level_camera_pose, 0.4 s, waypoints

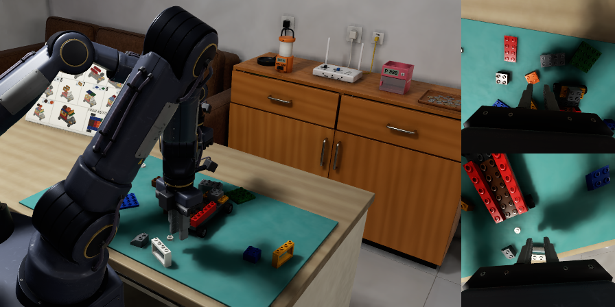R -89 654 942, 0 100 0, 71 0 -71, 23. L -81 625 1210, 0 100 0, 87 0 -49, 22. Base. Camera 719, 2 43 90, 100 -5 0
R478664486500600500571500429023 L480656552500600500587500451022 B500500500

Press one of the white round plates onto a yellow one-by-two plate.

R473668497500600500551500414023 L460660573500600500587500451022
